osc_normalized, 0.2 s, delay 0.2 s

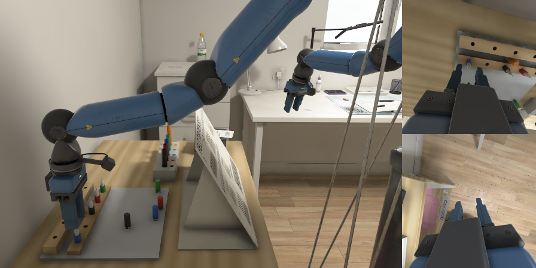R 657 81 952, 30 10 -95, 43 -90 5, 34. L -31 749 885, 0 0 -100, 100 1 0, 34. Base. Camera -696 461 1345, 94 0 -35, 0 -100 1

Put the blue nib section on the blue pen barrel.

[0.000, 0.000, 0.000, 0.000, 0.000, 0.000, 0.27, -0.004, -0.005, -0.113, 0.000, 0.000, 0.000, 0.28, 0.000, 0.000, 0.000]
